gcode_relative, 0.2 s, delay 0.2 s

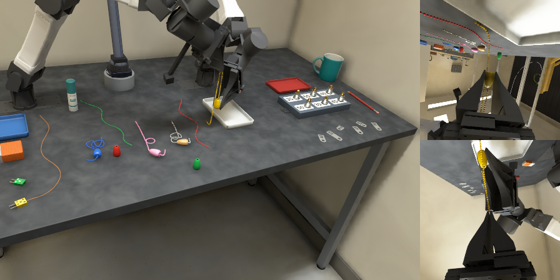R 349 173 200, -6 86 -51, -100 -7 0, 3. L 338 194 80, 51 -74 -43, 82 57 -1, 19. Camera 1101 -306 582, -69 44 -57, 46 88 12

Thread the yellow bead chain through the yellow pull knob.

T1 G91 G1 X0.0 Y0.0 Z0.0 A0.0 B0.0 C0.0 S2.0
T2 G91 G1 X1.8 Y-0.8 Z-0.4 A-0.3 B0.0 C-0.2 S17.5
